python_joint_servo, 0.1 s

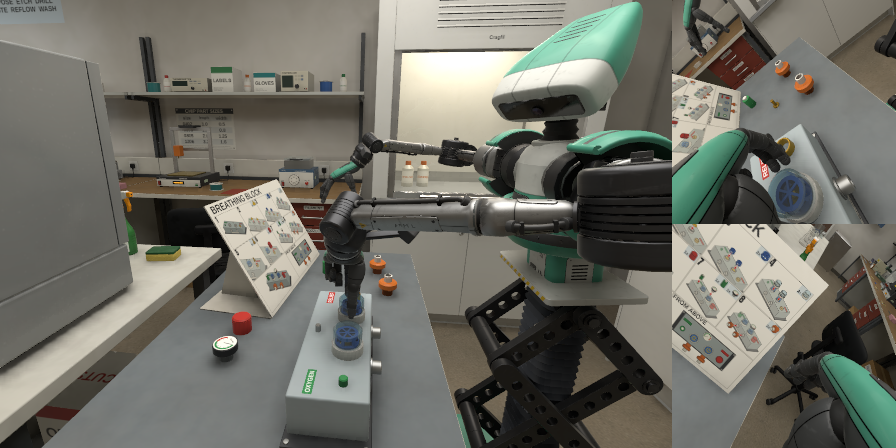R joints 99 74 -87 105 -107 65 -146, 544 -337 194, 0 0 -100, 100 0 0, 96, tips 15 -12 123, 21 106 124, 4 106 125, -13 107 122, -28 104 102. L joints 109 64 -111 99 128 -60 -66, 464 213 115, 0 0 -100, -5 100 0, 62, tips 15 -8 125, 24 -85 125, 7 -86 125, -10 -40 65, -21 -40 57. Torso joints 271. Base. Camera 433 799 438, 10 -95 -28, -99 -11 1
right.servo_j([1.734, 1.297, -1.510, 1.834, -1.868, 1.136, -2.544])
right.gripper.move(0.096)
right.move_thumb(0.015, -0.012, 0.123)
right.move_index(0.021, 0.106, 0.124)
right.move_middle(0.004, 0.106, 0.125)
right.move_ring(-0.013, 0.107, 0.122)
right.move_little(-0.028, 0.104, 0.102)
left.servo_j([1.900, 1.120, -1.946, 1.731, 2.237, -1.053, -1.145])
left.gripper.move(0.062)
left.move_thumb(0.015, -0.008, 0.125)
left.move_index(0.024, -0.085, 0.125)
left.move_middle(0.007, -0.086, 0.125)
left.move_ring(-0.010, -0.040, 0.065)
left.move_little(-0.021, -0.040, 0.057)
torso.move(0.271)
base.move(0.000, 0.000, 0.000)

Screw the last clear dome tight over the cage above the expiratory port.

right.servo_j([1.734, 1.296, -1.510, 1.832, -1.868, 1.137, -2.545])
left.servo_j([2.027, 1.234, -2.072, 1.942, 1.949, -0.798, -0.552])
left.move_thumb(0.016, -0.007, 0.125)
left.move_index(0.023, -0.086, 0.126)
left.move_middle(0.007, -0.086, 0.126)
left.move_ring(-0.010, -0.040, 0.066)
left.move_little(-0.021, -0.040, 0.059)
